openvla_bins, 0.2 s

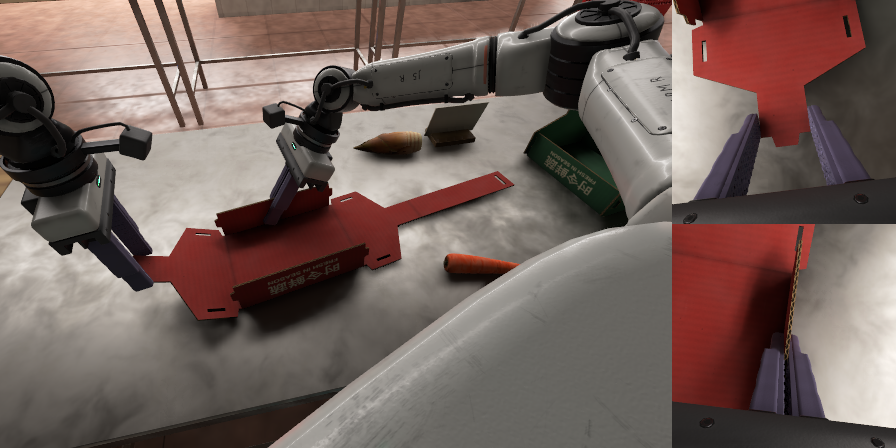R -122 -15 607, -49 70 51, -38 -70 60, 2. L -281 59 465, 2 65 76, 37 70 -61, 50. Base. Head -35 49. Camera 465, 0 -66 -75

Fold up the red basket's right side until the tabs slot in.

128 128 128 128 128 128 0 148 106 116 131 134 122 86 128 128 128 128 128
